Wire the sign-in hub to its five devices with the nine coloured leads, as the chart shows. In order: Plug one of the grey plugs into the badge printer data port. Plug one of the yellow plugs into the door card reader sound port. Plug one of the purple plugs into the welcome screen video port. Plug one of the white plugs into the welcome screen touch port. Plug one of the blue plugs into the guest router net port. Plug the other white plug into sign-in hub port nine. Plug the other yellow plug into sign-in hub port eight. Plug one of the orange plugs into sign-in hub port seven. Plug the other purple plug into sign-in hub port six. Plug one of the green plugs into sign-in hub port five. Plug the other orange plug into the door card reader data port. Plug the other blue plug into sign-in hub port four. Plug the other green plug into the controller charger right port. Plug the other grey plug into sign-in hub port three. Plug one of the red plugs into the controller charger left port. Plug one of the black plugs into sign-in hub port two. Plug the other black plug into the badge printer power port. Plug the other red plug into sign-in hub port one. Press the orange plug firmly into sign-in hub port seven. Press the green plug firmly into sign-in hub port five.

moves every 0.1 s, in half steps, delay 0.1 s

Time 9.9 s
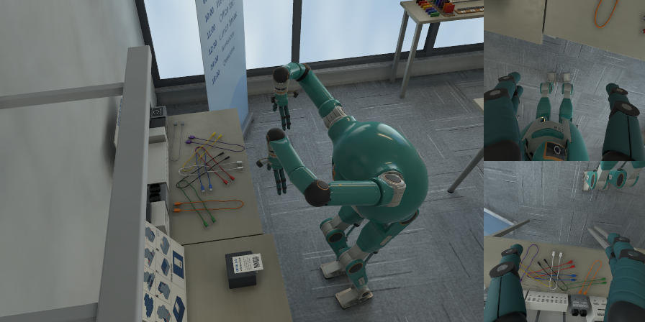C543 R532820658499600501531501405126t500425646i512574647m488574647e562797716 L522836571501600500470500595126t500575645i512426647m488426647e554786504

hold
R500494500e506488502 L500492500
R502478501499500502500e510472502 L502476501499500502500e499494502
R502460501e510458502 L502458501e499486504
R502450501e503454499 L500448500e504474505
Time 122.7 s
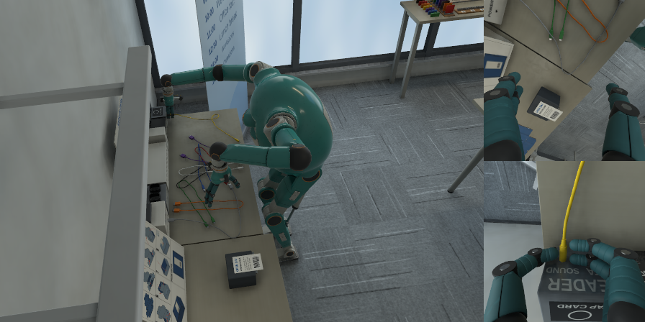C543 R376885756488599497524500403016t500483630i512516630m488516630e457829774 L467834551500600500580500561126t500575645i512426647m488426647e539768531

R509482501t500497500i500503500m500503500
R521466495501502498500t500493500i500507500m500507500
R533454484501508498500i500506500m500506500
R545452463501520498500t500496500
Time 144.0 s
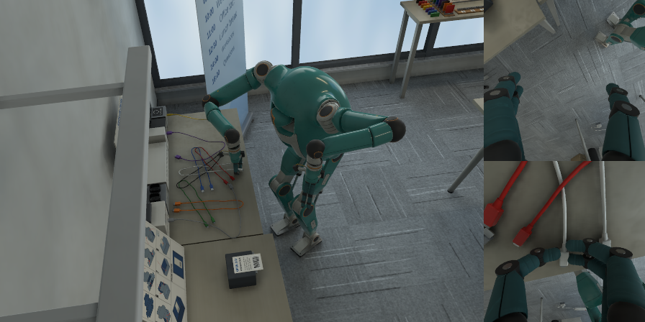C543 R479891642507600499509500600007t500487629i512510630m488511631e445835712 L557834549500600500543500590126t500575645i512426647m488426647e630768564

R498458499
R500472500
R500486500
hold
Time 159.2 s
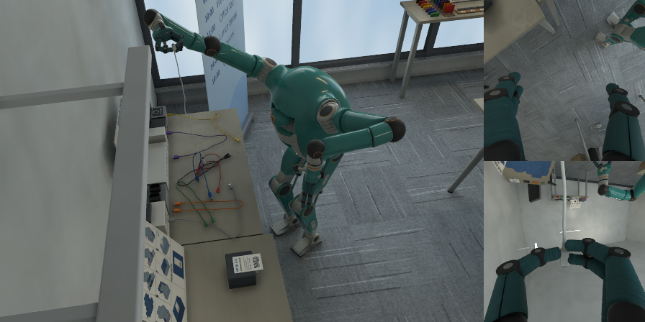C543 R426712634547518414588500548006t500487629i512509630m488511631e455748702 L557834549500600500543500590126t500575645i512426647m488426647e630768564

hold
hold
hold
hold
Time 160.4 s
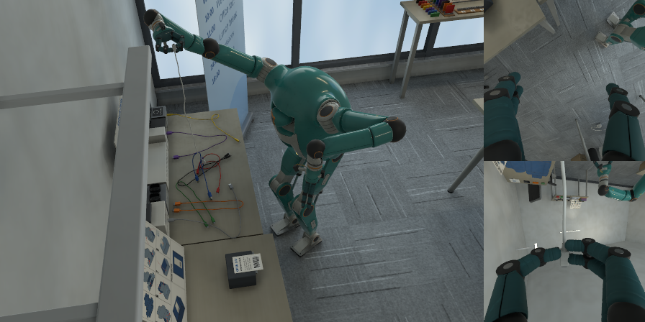C543 R427713634547518414588500548006t500487629i512509630m488511631e452751703 L557834549500600500543500590126t500575645i512426647m488426647e630768564

R513522509
R514520507t500508495
R518530510m500492496e475560529
R526550518500502500500i500495497
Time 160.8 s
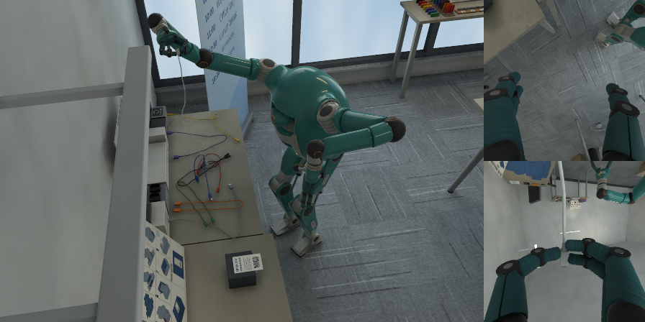C543 R430718635547517414588500548006t500487630i512509630m488511631e444766707 L557834549500600500543500590126t500575645i512426647m488426647e630768564

R533568526
R543574537500502500500
R545584544500504500500t500508496
R546590554500506500500
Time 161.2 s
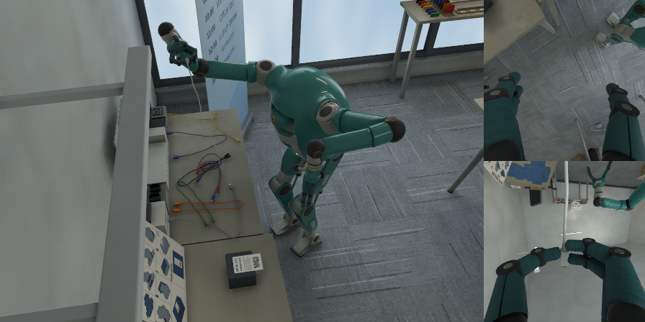C543 R438733642545517412589500546006t500487630i512509630m488511631e437786718 L557833549500600500543500590126t500575645i512426647m488426647e630768565

R541588560500506500500
R535586566500508500500
R531584570500508500500
R529582574502508501500e537572591
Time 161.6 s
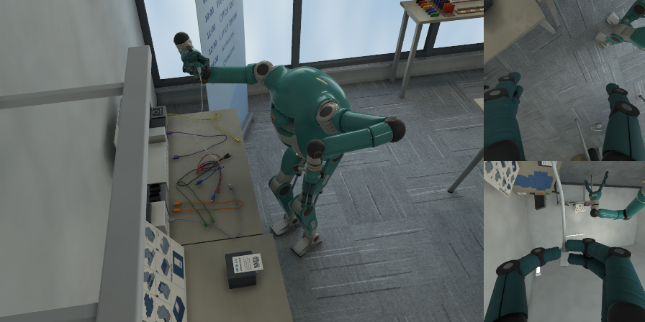C543 R446752655539517409592500539006t500487630i512509630m488511631e438807737 L557834549500600500543500590126t500575645i512426647m488426647e630768565

R527580577506510502500e543566588
R523578579509512504500
R515580576515514506500
R510578577523518506500
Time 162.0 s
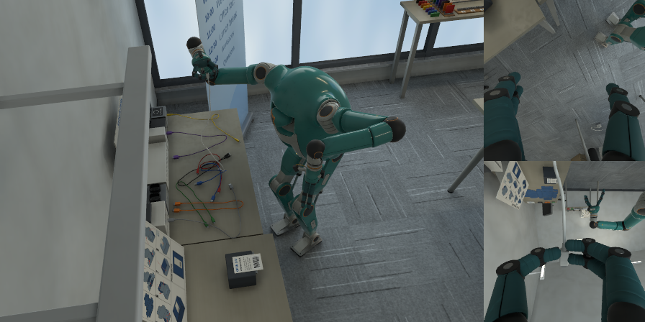C543 R452770672530521407595500531006t500487630i512509630m488511631e447823756 L557834549500600500543500590126t500575645i512426647m488426647e630768564

R502580577525520505500
R496582575530526506500
R490582574533534506500
R484582572535544502500
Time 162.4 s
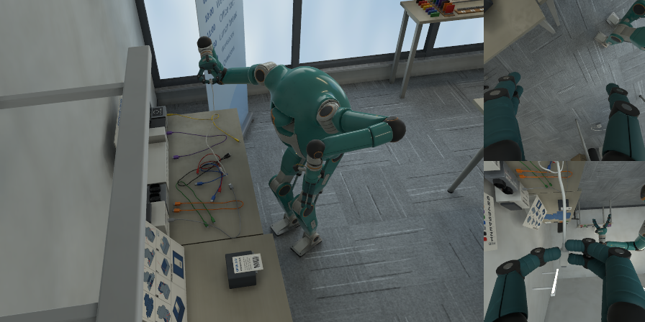C543 R452788688511540409599500512006t500487630i512509630m488511631e459831770 L557834549500600500543500590126t500575645i512426647m488426647e630768565

R479580568534552500500
R465580571537558496500e559502555
R451580573537560492500e565478567
R447582573538560487500e560466564
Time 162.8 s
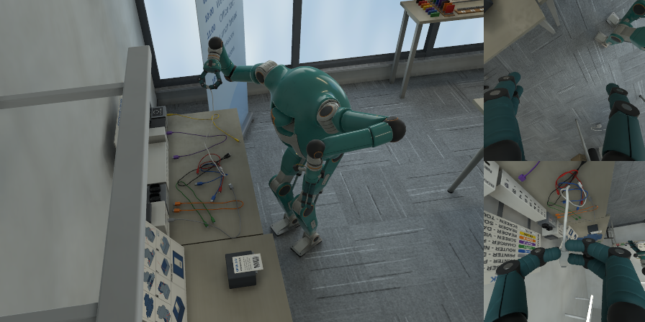C543 R445807704478562425596499472006t500487630i512509630m488511631e472835781 L557834549500600500543500590126t500575645i512426647m488426647e630768565

R448582568537560485500e552452558
R459582559535558481500e535448544
R475584546533556477500
R480588535528552473500
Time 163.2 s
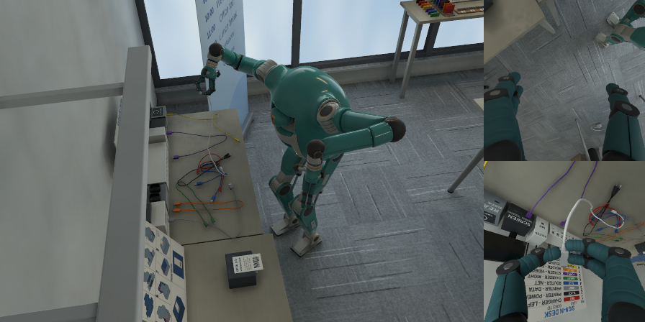C543 R434826719463583458574499433006t500487630i512509630m488511631e484826794 L557834549500600500543500590126t500575645i512426647m488426647e630768564

R479588530527548472500
R467590523522544469500
R449588518516538467500
R436588512510534468500
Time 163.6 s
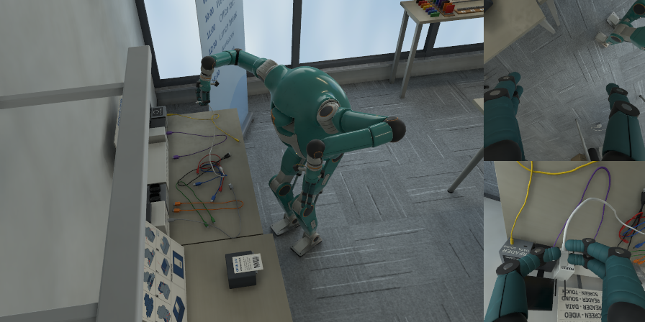C543 R428847725475595485546498411006t500487630i512509630m488511631e481817795 L557834549500600500543500590126t500575645i512426647m488426647e630768565

R432588506506530470500e448478466
R430586503502524477500
R428588501496520485500
R428586499493512493500
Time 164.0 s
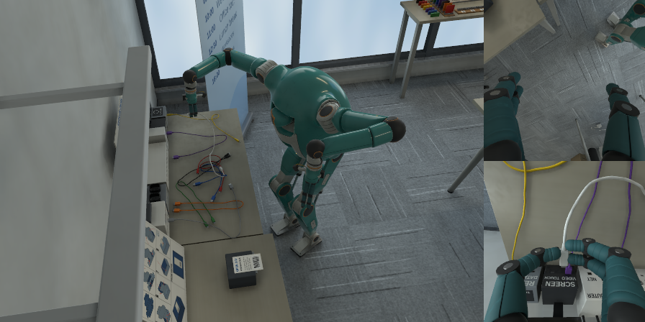C543 R413866727493599492526494404006t500487630i512509630m488511631e470812788 L557834549500600500543500590126t500575645i512426647m488426647e630768564

R427584496492504497500
R425570492
R429554487
R441534486
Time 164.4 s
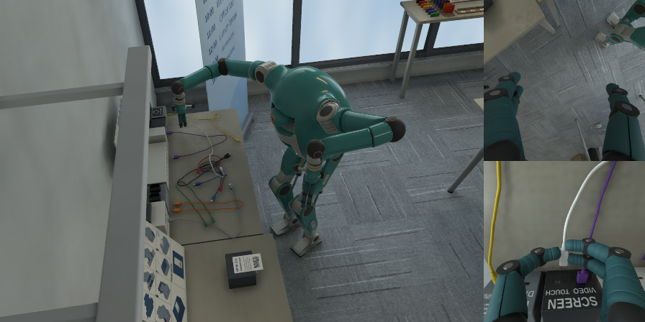C543 R397883727496599489522490403006t500487630i512509630m488511631e462822778 L557834549500600500543500590126t500575645i512426647m488426647e630768564

R460518487
R479506492
R492502494499498502500
hold
